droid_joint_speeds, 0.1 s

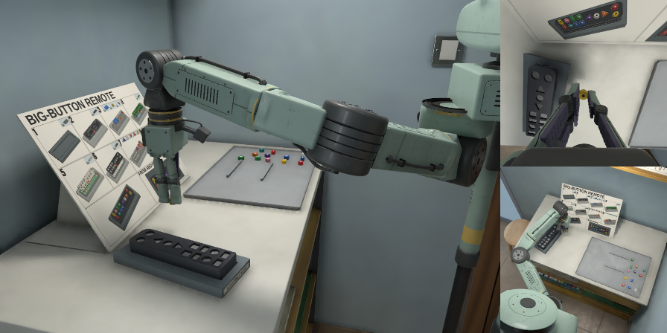R joints -59 105 81 80 -105 -101 -25, 769 161 95, -1 -1 -100, 2 -100 1, 14. Torso joints 597. Camera 444 846 419, 22 -92 -34, -97 -23 0

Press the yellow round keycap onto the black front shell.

[0.01, -0.02, 0.10, -0.53, 0.11, -0.02, 0.54, 0.93, 0.001]
